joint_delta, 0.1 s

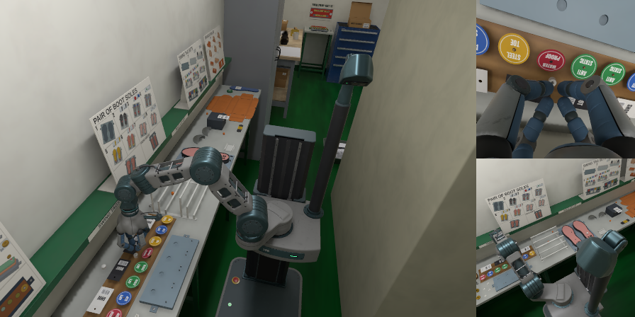R joints 30 49 30 89 -9 60 -43, 313 -504 931, 8 0 -100, 88 -48 7, 16, tips 0 -17 158, 17 0 157, 0 17 157, -18 0 158. Torso joints 578. Base. Camera 967 -11 1855, -81 -15 -56, -21 98 5

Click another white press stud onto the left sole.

R502502500501493497504499t500500500i501500500m500500500r500500500 B500500500
